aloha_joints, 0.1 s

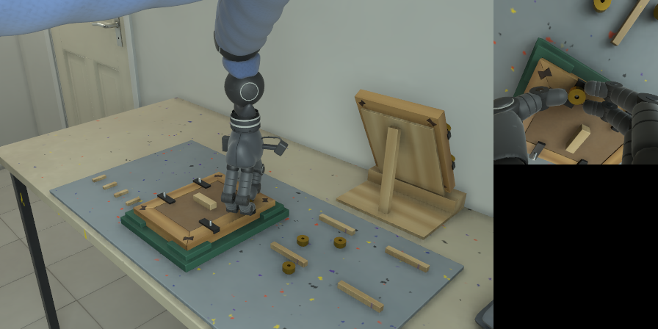R joints 103 36 -123 100 -63 5 -55, 779 -240 63, 1 0 -100, -89 -46 -1, 22, tips 0 -23 159, 15 21 160, -15 21 160. Torso joints 720. Base. Camera 154 -921 614, 61 66 -44, 73 -68 -1
[1.798, 0.631, -2.151, 1.744, -1.101, 0.092, -0.965, 0.15, 0.000, -0.023, 0.159, 0.015, 0.021, 0.160, -0.015, 0.021, 0.160, 0.720, 0.000, 0.000, 0.000]

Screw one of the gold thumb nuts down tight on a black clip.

[1.831, 0.614, -2.208, 1.750, -1.054, 0.115, -1.394, 0.14, 0.000, -0.023, 0.159, 0.015, 0.022, 0.160, -0.015, 0.022, 0.160, 0.719, 0.000, 0.000, 0.000]
